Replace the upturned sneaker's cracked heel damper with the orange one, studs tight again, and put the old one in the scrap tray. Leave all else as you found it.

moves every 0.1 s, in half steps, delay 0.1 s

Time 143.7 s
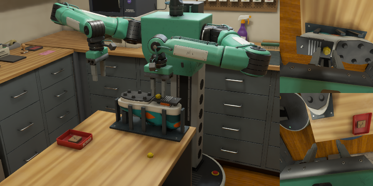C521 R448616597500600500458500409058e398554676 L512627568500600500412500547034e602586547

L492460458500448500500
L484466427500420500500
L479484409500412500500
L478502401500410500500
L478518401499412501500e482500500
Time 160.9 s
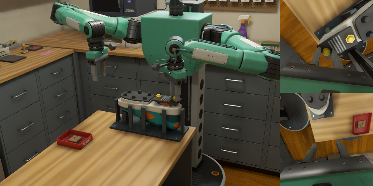C521 R448616597500600500458500409058e398553675 L528628559501600500466500594032e619592549

L501498501499446501500e503494500
L501500501501404501500
L500500503501384501500
L500500503500380500500
L500498503500382500500e496492499
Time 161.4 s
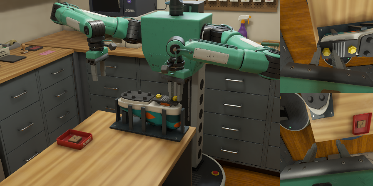C521 R448616597500600500458500409058e398553675 L528628559500600500419500559032e619591549

L501498501499380501500
L501496501499380501500
L500498503501382501500
L500498503501382501500
L501498501501380501500e500496500
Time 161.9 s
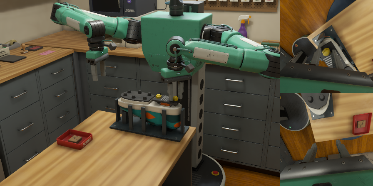C521 R449616597500600500458500409058e398553675 L528628559500600500410500457032e619590549

L501498501500380500500
L501498501500382500500
L500498503499382501500
L499498501500382503500e503494500
L500498503501382501500
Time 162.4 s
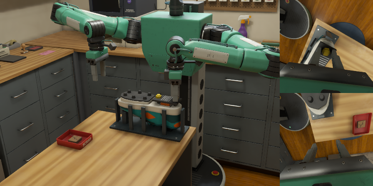C521 R449616597500600500458500409058e398553675 L529628559500600500497500400032e619590549

L501498501501380501500
L501498501500380500500
L501498501500380500500e496496499
L500498503501380501500
L500498503500380503500
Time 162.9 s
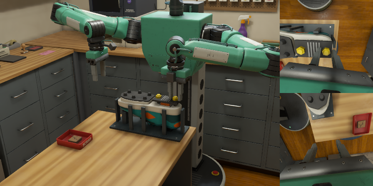C521 R449616597500600500458500409058e398553675 L528628559500600500587500451032e619589549

L501498501499382501500
L501498501500382500500e499492499
L500498503501380501500
L500498503500392503500
L500500503500436500500
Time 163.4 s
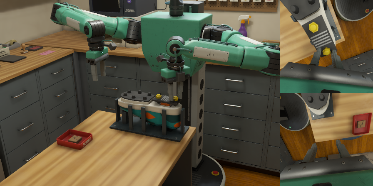C521 R449616597500600500458500409058e398553675 L528628559500600500583500555032e620587549

L501498501500476500500
hold
hold
L500498503500502500468
hold
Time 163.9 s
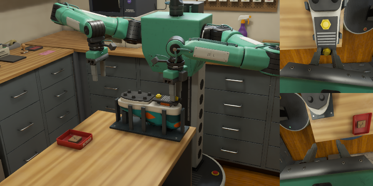C521 R449616597500600500458500409058e398554675 L529628559500600500563500577032e620587549

hold
hold
L500498503500510500500
L500498503500552500500
L500498503500596500500e499498499
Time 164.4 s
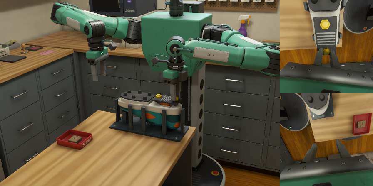C521 R449616597500600500458500409058e398554675 L529628559500600500566500575021e620588549

L500498503499616499500
L500498503499618499500
L500498503499620499500
L501498501499620499500
L501498501499620499500e496500499
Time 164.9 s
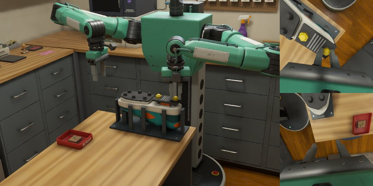C521 R449616597500600500458500409058e398554675 L529628559500600500599500487021e620588549

L501500501499618499500
L501500501499620499500
L501500501499620499500
L501500501499620499500e494500500
L501500501499618499500
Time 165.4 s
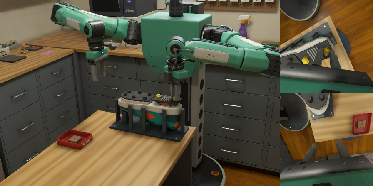C521 R448616597500600500458500409058e398554676 L528628559499600501533501406021e620590549

L501500501497618497500
L501500501497618497500
L501500501499620499500
L501500501499620499500e499500499
L501500501497620500500
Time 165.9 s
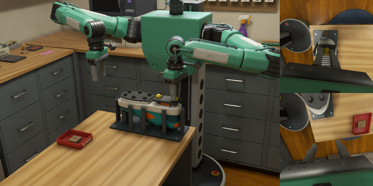C521 R448616597500600500458500409058e397553675 L528628559500600501432501426021e619590549

L501500501497618500500
L501500501499620499500
L500500500499620499500e496498499
L500500500499618499500
L500500500497618500500
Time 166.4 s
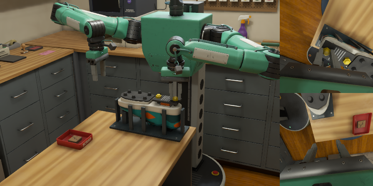C521 R449616597500600500458500409058e398553675 L529628559500600501404500527021e619591549

L500500500497618500500
L501500501499608499500
L501500501500566500500
L500500503500524500500
hold
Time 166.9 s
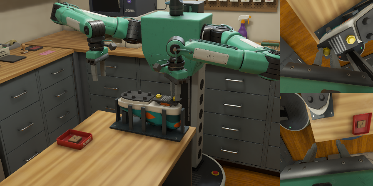C521 R449616597500600500458500409058e398553675 L529628559500600500464500593021e619592549

hold
L499500501500500500511
hold
hold
hold
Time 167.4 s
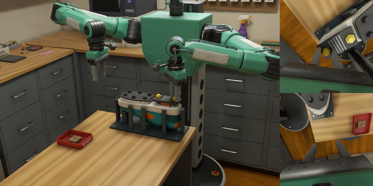C521 R449616597500600500458500409058e398553675 L528629559500600501466500594032e619592549

L503498503499488501500
L501498501499446501500e497492500
L501498501500404500500
L501496501500384500500
L500498503500382500500
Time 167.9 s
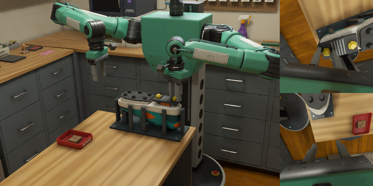C521 R449616597500600500458500409058e398553675 L528629559500600500434500575032e619591549

L500498503500380500500e499496499
L501498501500380503500
L501496501500380503500
L500498503501380501500
L500498503500380500500e499494499
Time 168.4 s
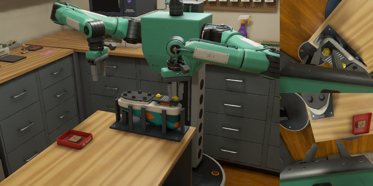C521 R449616597500600500458500409058e398553675 L529628559499600500403499477032e620591550

L500498503500382500500
L500498503500382500500
L501500501501382501500
L501498501501380501500e503496500
L501498501500380500500
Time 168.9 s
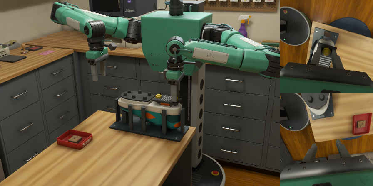C521 R449616597500600500458500409058e398553675 L528628559500600500475500403032e619590549

L500498503500380500500
L500498503499382501500
L500498503500380503500e500494500
L501498501501380501500
L501498501501380501500
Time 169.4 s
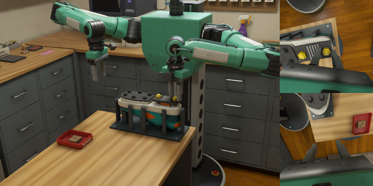C521 R448616597500600500458500409058e398553675 L528628559500600500575500433032e620589549

L500498503500382500500
L500498503500380500500e499496499
L501498501499382501500
L501498501499380501500
L500498503500390503500
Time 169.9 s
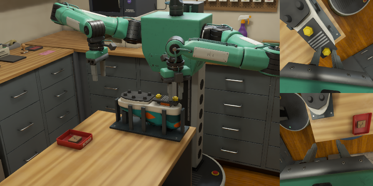C521 R448616597500600500458500409058e398553675 L528628559500600500594500535032e620588549

L500498503501434501500e501494499
hold
hold
L501498501500500500468
hold
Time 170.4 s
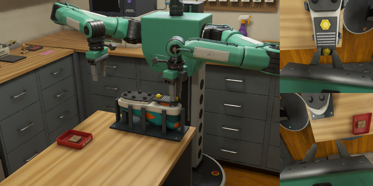C521 R449616597500600500458500409058e398553675 L529628559500600500564500577032e620587550

hold
hold
hold
L500498503499532501500
L500498503497578500500
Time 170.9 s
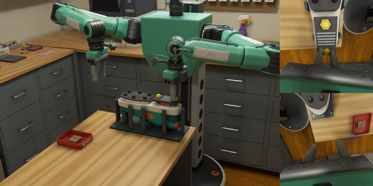C521 R448616597500600500458500409058e398553675 L529628559500600500565500576021e620587550

L500498503499608499500
L500498503499618499500
L500498503499618499500e493502499
L501498501499618499500
L501500501500620497500
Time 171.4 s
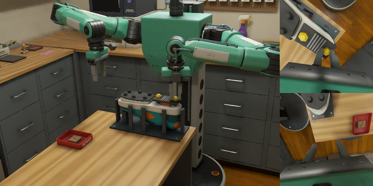C521 R449616597500600500458500409058e398554675 L529628559500600500599500487021e620588550

L501500501500620497500e496502499
L501500501499618499500
L501498501499620499500
L501500501499620499500
L501500501499620499500e496502499
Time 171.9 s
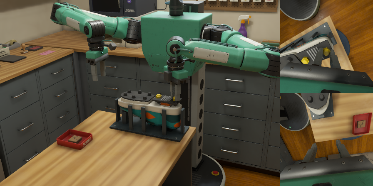C521 R448616597500600500458500409058e398553675 L528628559500600500534500406021e620589549

Re501500496 L501500501499620499500
L501500501499618499500
L501500501499618499500
L501500501499618499500
L501500501499620499500
